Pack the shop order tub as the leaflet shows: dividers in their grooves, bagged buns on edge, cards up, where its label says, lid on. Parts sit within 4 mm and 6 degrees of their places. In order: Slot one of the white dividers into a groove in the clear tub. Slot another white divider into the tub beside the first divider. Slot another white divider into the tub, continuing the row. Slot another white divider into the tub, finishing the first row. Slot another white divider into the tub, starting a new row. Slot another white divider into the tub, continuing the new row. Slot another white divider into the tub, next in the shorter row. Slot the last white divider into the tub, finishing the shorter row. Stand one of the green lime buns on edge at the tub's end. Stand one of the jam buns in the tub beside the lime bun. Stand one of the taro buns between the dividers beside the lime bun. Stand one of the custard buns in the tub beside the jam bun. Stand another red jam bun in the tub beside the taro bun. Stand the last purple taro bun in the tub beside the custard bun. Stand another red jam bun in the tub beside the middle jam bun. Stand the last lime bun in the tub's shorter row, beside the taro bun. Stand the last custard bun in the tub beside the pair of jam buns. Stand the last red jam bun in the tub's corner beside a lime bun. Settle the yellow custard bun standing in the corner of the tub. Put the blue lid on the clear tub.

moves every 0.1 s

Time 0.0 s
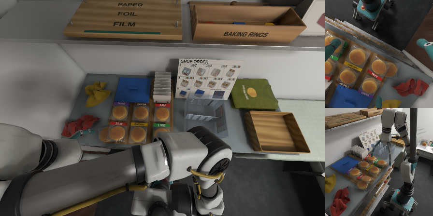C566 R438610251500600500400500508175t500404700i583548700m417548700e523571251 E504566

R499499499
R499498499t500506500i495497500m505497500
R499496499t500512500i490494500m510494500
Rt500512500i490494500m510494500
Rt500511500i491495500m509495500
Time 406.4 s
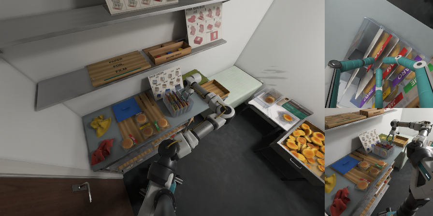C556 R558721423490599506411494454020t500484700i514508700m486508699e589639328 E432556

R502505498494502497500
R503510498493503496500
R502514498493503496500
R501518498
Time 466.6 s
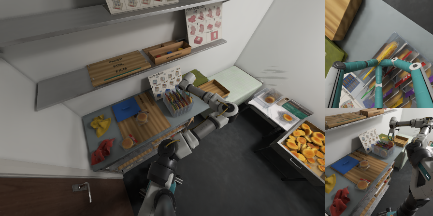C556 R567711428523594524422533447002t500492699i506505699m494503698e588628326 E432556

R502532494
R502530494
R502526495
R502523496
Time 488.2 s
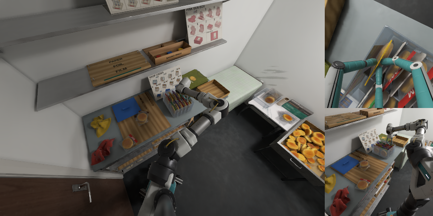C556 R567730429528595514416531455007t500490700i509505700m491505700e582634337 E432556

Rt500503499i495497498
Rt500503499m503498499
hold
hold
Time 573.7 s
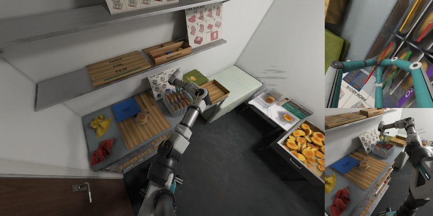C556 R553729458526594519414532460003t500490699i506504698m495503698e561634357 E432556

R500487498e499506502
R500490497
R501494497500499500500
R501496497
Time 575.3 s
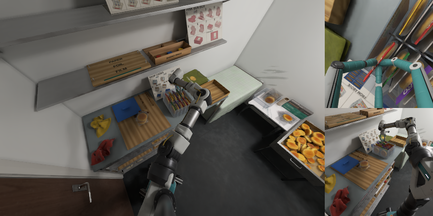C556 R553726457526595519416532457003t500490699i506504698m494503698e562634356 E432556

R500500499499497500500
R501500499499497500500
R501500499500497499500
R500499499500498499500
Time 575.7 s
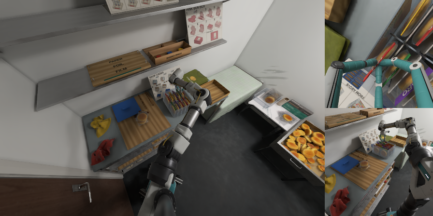C556 R553726457526595519417532454003t500490699i506504698m494503698e562634356 E432556

hold
hold
hold
hold
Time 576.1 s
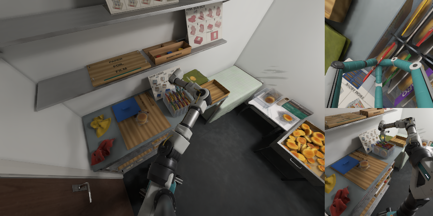C556 R553726457526594519418533453002t500490699i505504698m495503698e562634356 E432556

hold
R500501499500499500500
R500503499500498500500
R499505499
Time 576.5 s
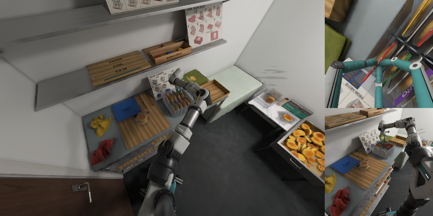C556 R553727457526595520418533452002t500490699i505504698m495503698e562634356 E432556

R499505498
R498505497
R498504497
R497502497
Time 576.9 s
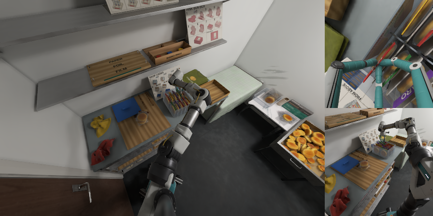C556 R553729457526595520419533451002t500490699i505504698m495503698e562635356 E432556

hold
R498499497
R499499498
hold
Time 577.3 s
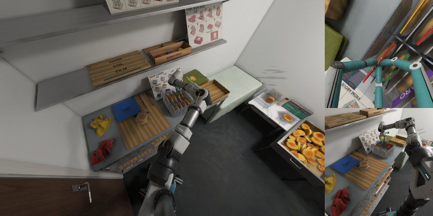C556 R552730457526594520419533452002t500490699i505504698m495503698e562635357 E432556

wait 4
Ri499499500
Rt500499500i501500500m499501500
Rt500496501i505502501m495503501
Rt500494501i508504501m492505501
Ri507504501m493504501
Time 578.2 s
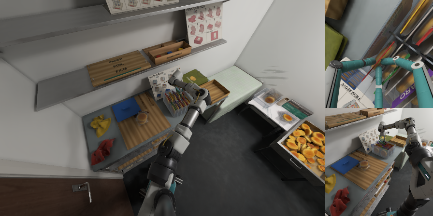C556 R552730457526595520419533452015t500485700i511507699m489506699e562635357 E432556

hold
hold
hold
hold
R500497498
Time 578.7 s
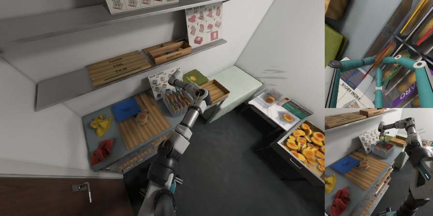C556 R552730457526595520419533452019t500484700i514508699m486508700e562635357 E432556

R499495498
R499490497
R498485497
R498482496
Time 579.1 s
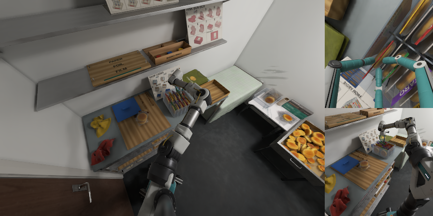C556 R552727457526594520419533452019t500484700i514508699m486508700e562634356 E432556

R498481496
R498485497
hold
hold
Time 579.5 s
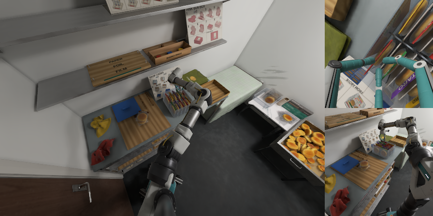C556 R551723456526594520419533451019t500484700i514508699m486508700e563633355 E432556

hold
hold
R500489498t500495500i504502500m496503500
R500480495499500501500t500490500i509505500m491505500
R502474485498502503500t500485500i513507500m487508500
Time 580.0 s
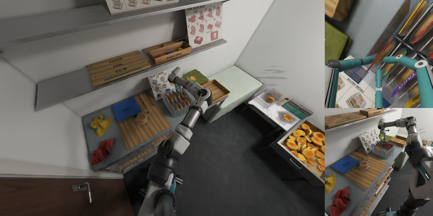C556 R551720456526595519419532451029t500479700i518510699m482510700e563632354 E432556

R503475473497505506500t500484500i515509500m485508500
R504480462496508509500t500485500i514508500m486508500
R506485455495509511500
R506489451493510511500
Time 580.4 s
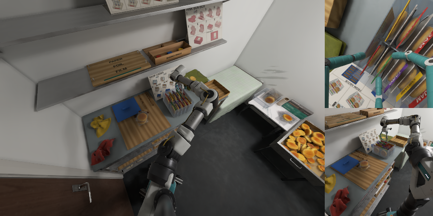C556 R552713445519597514413523457067t500460700i535520699m465520700e570627347 E432556

R506491450493510512500
R506491450492510511500
R506492452492510511500
R505493459493509509500
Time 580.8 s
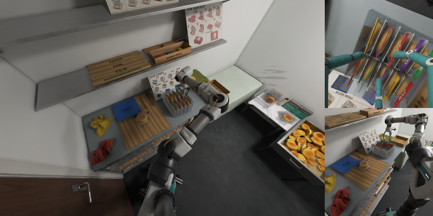C556 R553711428507600505406508466070t500459700i536521699m464521700e578623337 E432556

R503494468494507507500
R502496480496504504500
hold
hold
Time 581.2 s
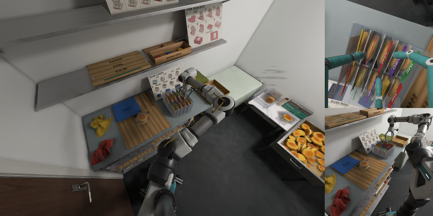C556 R554710420501600500404501472070t500459700i536521699m464521700e582622332 E432556

hold
hold
hold
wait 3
R498498500
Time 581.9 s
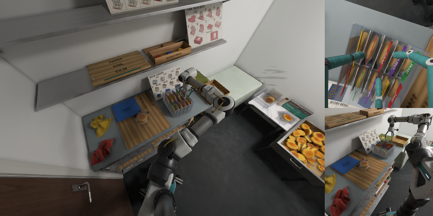C556 R554710420501600499404500472070t500459700i536521699m464521700e581622332 E432556

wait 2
R499499499
hold
R500499499t500503500i498499500m503499500
R502501500502498498500t500509500i493496500m507496500
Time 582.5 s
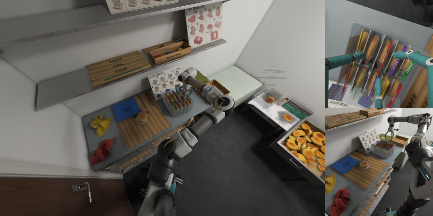C556 R554710420501600499404501472067t500460700i535520699m466520700e581622332 E432556

R506503502503496495500t500513500i490494500m511494500
R511507505504494492500t500513500i490494500m511494500
R515510507505493489500t500513500i490494500m511494500
R517512509506491487500t500512500i489494500m511493500
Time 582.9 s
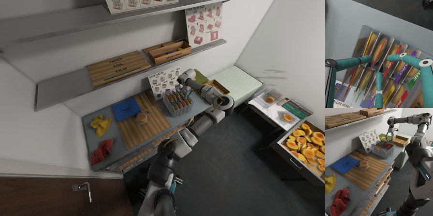C556 R558713422510599505407511465035t500478700i522513700m479512700e581621332 E432556

R518513509506490485500t500506500i491495500m505497500e495501508
R517514509506491486500t500503500i495497500m505497500
R514516508505492487500t500503499i498499499m503498499
R510519505503494491500t500501500i499499500m502499500
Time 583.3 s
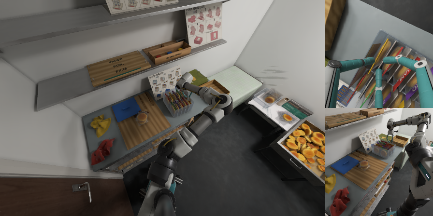C556 R565718426525596512414528457020t500484699i515509699m486508699e580621333 E432556

R506519502
R502514500501499498500t500499500
hold
hold
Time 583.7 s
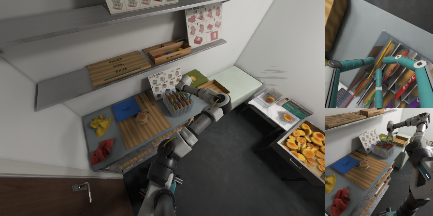C556 R566723427528595513416531456020t500484699i514508699m486508700e579621335 E432556

hold
hold
R500506500
R501513501
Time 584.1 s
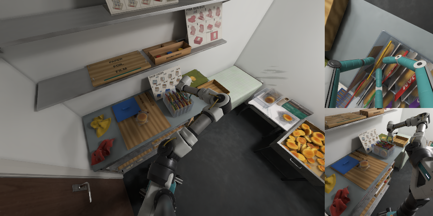C556 R567724427528595513416531456020t500483699i514508699m486508700e579621335 E432556

R501519501500500499500
R502519501
R501513500
hold
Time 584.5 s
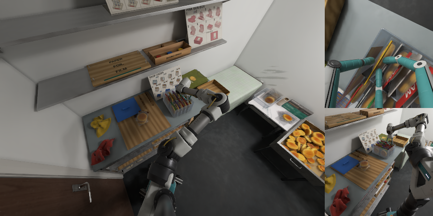C556 R567730427528595513416531456020t500483699i514508699m486508700e578623337 E432556

hold
hold
Rt500502500i498499500m503498500
Rt500505500i496498500m505497500
Ri496498500
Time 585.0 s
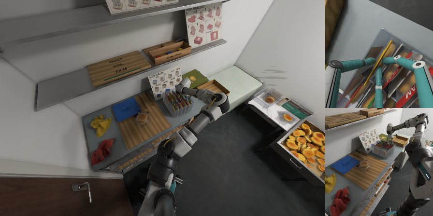C556 R567730427528595513416531456013t500487699i512507699m489506700e578623337 E432556

Rt500505500i496498500m504497500
Rt500502499i497498499m504498499
Rt500503499i496498498m504498498
Ri497498499m504498499
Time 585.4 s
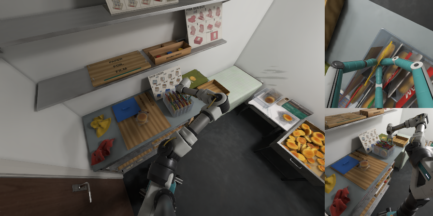C556 R567730427528595513416531456005t500490699i508505698m493504699e578623337 E432556

hold
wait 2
Rt500502500
R499495499
R499492499i498499500
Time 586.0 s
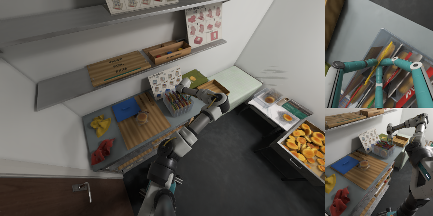C556 R567730427528595513416531456004t500491699i507504699m495504699e578623337 E432556

R499488499m502498499
R500487498t500502499i498498499
R500490499t500503499i498498499
R501494499501501500500
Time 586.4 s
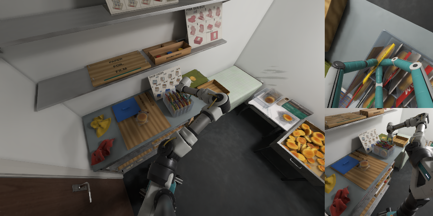C556 R567727427528595513416531456003t500491699i506505699m495504699e578622336 E432556

R501497499
R502497499
hold
R502498499
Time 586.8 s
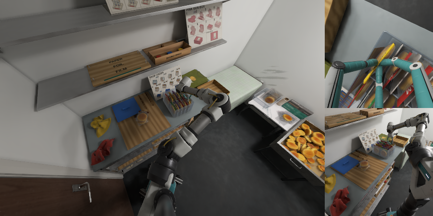C556 R568726428528595514416532457003t500491699i506505699m495504699e578622336 E432556

hold
hold
hold
hold
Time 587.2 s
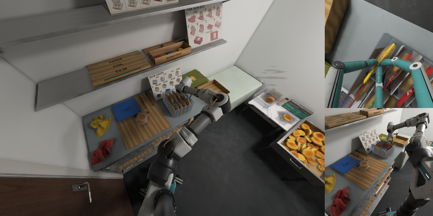C556 R569726428528595514416532457003t500491699i506505699m495504699e578622336 E432556

hold
hold
hold
hold
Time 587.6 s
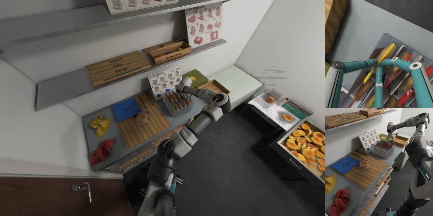C556 R569726428528595514416532457003t500491699i506505699m495504699e578622336 E432556

hold
hold
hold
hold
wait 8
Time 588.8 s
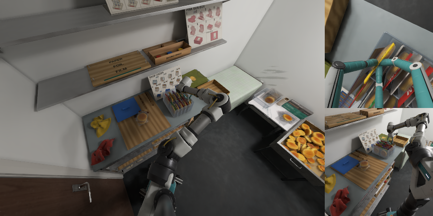C556 R569726428528595514416532457003t500491699i506505699m495504699e578622336 E432556

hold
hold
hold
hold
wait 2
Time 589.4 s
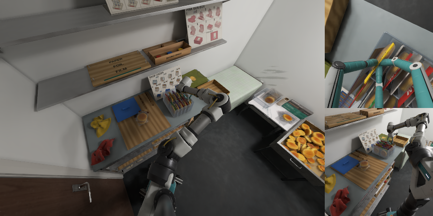C556 R569726428528595514416532457003t500491699i506505699m495504699e578622336 E432556

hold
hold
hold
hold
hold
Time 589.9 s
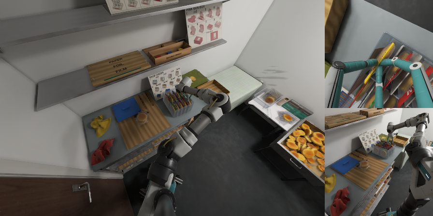C556 R569726428528595514416532457003t500491699i506505699m495504699e578622336 E432556

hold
R499499498499499500500
R498499498499498500500
R498499499499497500500
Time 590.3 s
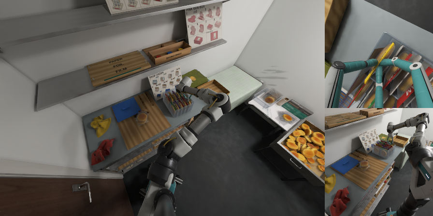C556 R568726427528595513416531455003t500491699i506505699m495504699e578622336 E432556

R498499499
R499500499500498499500
R499502498
R499503498
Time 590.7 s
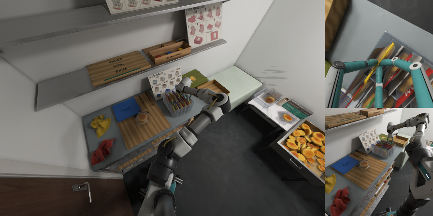C556 R568727427529595514417532453003t500491699i506505699m495504699e578622336 E432556

R499504498
R499505498
R498505498
R497504498
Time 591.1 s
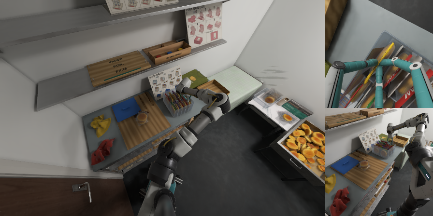C556 R568729427529595514417532454003t500491699i506505699m495504699e578622336 E432556

R496502498
R497501498
R498500498
hold
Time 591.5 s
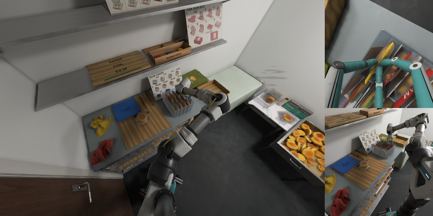C556 R567730427529595514417532453003t500491699i506505699m495504699e578622337 E432556

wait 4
Rt500502499m501498499
Rt500498500i502500500m497501500
Rt500494500i506503500m493503500
Rt500493501i508504501m492504501
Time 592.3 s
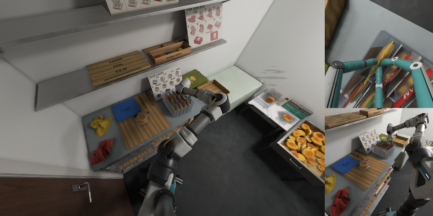C556 R567730427529595514417532453008t500489699i508505699m492505699e578622337 E432556

hold
hold
hold
hold
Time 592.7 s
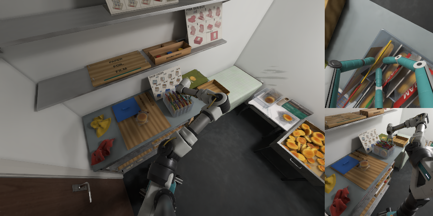C556 R567730427529595514417532453019t500484700i514508700m486508700e578622337 E432556

R499498499
R499496498
R498492498
R498488498
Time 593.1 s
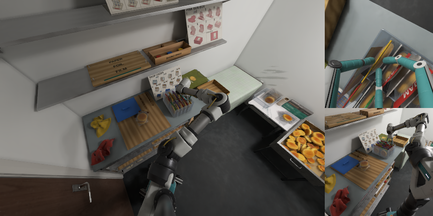C556 R567729427529595514417532454019t500484700i514508700m486508700e578622337 E432556

R497484498
R496481497
R496482497
R498488498
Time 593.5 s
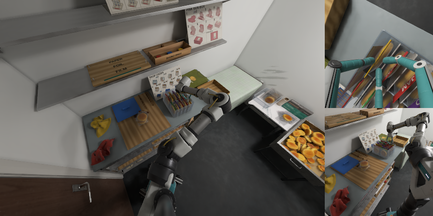C556 R566724426529595514417532453019t500484700i514508700m486508700e578620335 E432556

hold
hold
hold
hold
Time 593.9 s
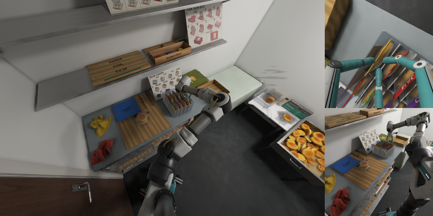C556 R566723426529595514417532453019t500484700i514508700m486508700e578620335 E432556

R498488498500500501500t500498500i501500500m498501500e501504501
R495479497500502501500t500493500i506503500m493504500e501502499
R483476493501507503500t500488500i511506500m489506500
R469481489502514505500t500484500i514508500m486508500
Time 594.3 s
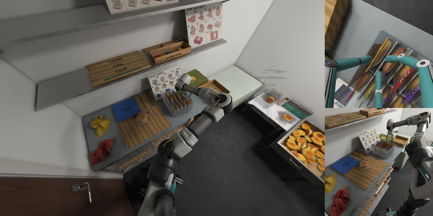C556 R563717425527595513415530457039t500474700i522513700m478513700e579619334 E432556

R454489485502521508500t500483500i515509500m485508500
R444496483503526510500t500488500i511507500m489506500
R439500481502528511500
R436501480502529511500
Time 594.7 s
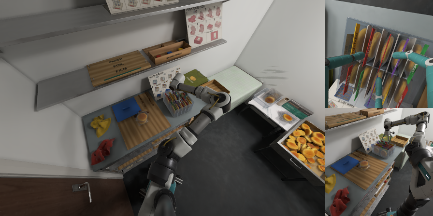C556 R544716420520598510403521486068t500459700i535521700m465520700e577619335 E432556

R436501479501529510500
R436501479500530510500
R436502479500530510500e488513521
R437502480499531509500
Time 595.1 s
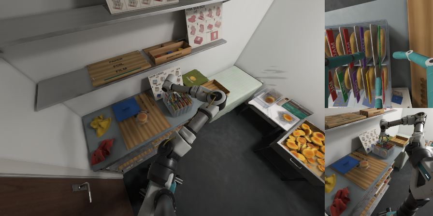C556 R522717413511599505403510521069t500459700i535521700m465520700e574621341 E432556

R437503480499531509500
R438505480499531508500
R438507479499532507500
R439509479499532505500
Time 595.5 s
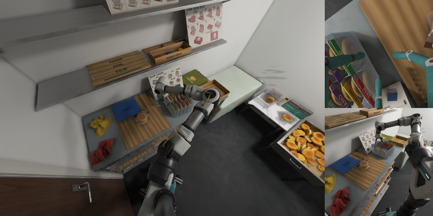C556 R500719406504600502416502555069t500459700i535521700m465520700e569625348 E432556

R440511479499533504500
R441513479499533503500
R442514479500533503500
R443516479500533502500
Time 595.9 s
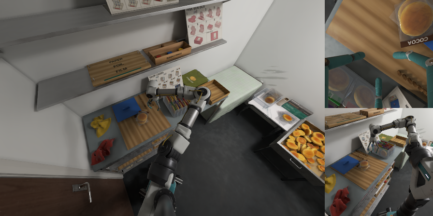C556 R480724400501600500443501582069t500459700i535521700m465520700e560631357 E432556

R444517480500534502500
R444518480500534501500
R444518480500534501500
R444518479501534501500
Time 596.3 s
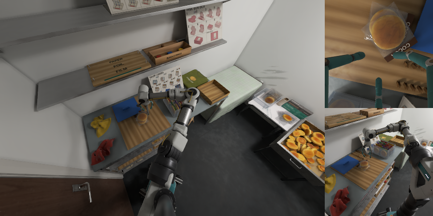C556 R460730393500600500480501598069t500459700i535521700m465520700e549642366 E432556

R447518480501533501500
R451519481501530500500
R465521486500522500500
R479523491500513500500
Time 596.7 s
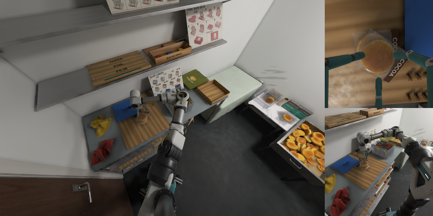C556 R445738388501600500512500599069t500459700i535521700m465520700e536657372 E432556

R492516496
R498508497
hold
hold
hold
